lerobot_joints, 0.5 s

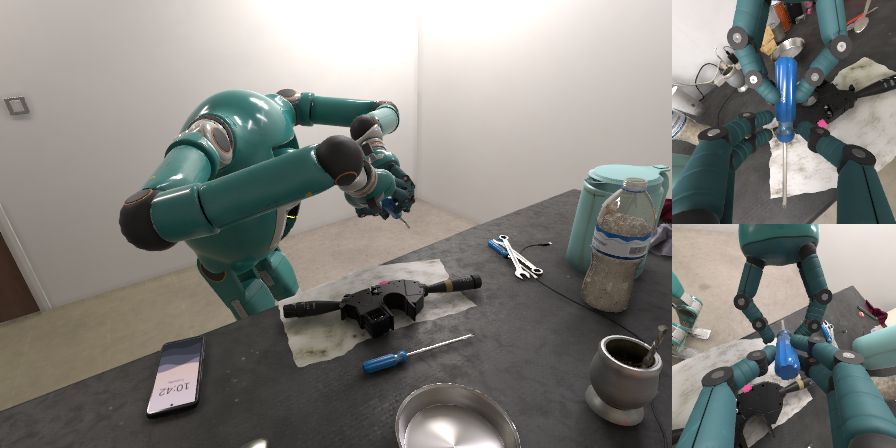R joints 39 82 -10 101 127 -72 2, 467 -277 195, 18 76 -63, 89 15 43, 11, tips 0 -15 145, 12 15 146, -12 12 146. L joints 96 24 -69 100 -134 49 -76, 472 -237 176, 40 -74 -54, -88 -15 -45, 26, tips 0 24 145, 12 -20 146, -12 -20 147. Torso joints 457. Camera 582 -973 493, -28 86 -42, 96 28 -8
{"right_j1.pos": 39.0, "right_j2.pos": 82.0, "right_j3.pos": -10.1, "right_j4.pos": 100.8, "right_j5.pos": 126.5, "right_j6.pos": -71.9, "right_j7.pos": 1.8, "right_grip.pos": 8, "right_thumb_x.pos": 0.0, "right_thumb_y.pos": -14.6, "right_thumb_z.pos": 144.5, "right_index_x.pos": 11.5, "right_index_y.pos": 14.5, "right_index_z.pos": 146.3, "right_middle_x.pos": -11.5, "right_middle_y.pos": 11.6, "right_middle_z.pos": 145.8, "left_j1.pos": 96.1, "left_j2.pos": 24.0, "left_j3.pos": -68.6, "left_j4.pos": 100.0, "left_j5.pos": -133.7, "left_j6.pos": 49.3, "left_j7.pos": -75.7, "left_grip.pos": 21, "left_thumb_x.pos": 0.0, "left_thumb_y.pos": 23.7, "left_thumb_z.pos": 145.2, "left_index_x.pos": 11.5, "left_index_y.pos": -19.5, "left_index_z.pos": 146.5, "left_middle_x.pos": -11.5, "left_middle_y.pos": -20.1, "left_middle_z.pos": 147.0, "t1.pos": 457.1}

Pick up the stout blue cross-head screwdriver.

{"right_j1.pos": 39.1, "right_j2.pos": 82.0, "right_j3.pos": -10.1, "right_j4.pos": 100.8, "right_j5.pos": 126.6, "right_j6.pos": -71.9, "right_j7.pos": 1.8, "right_grip.pos": 0, "right_thumb_x.pos": 0.0, "right_thumb_y.pos": 3.4, "right_thumb_z.pos": 136.5, "right_index_x.pos": 11.5, "right_index_y.pos": -0.5, "right_index_z.pos": 140.3, "right_middle_x.pos": -11.5, "right_middle_y.pos": -2.1, "right_middle_z.pos": 140.1, "left_j1.pos": 96.1, "left_j2.pos": 24.4, "left_j3.pos": -68.5, "left_j4.pos": 100.7, "left_j5.pos": -133.6, "left_j6.pos": 49.6, "left_j7.pos": -75.5, "left_grip.pos": 28, "left_thumb_x.pos": 0.0, "left_thumb_y.pos": 26.7, "left_thumb_z.pos": 145.2, "left_index_x.pos": 11.5, "left_index_y.pos": -26.4, "left_index_z.pos": 146.7, "left_middle_x.pos": -11.5, "left_middle_y.pos": -25.8, "left_middle_z.pos": 147.3, "t1.pos": 457.1}
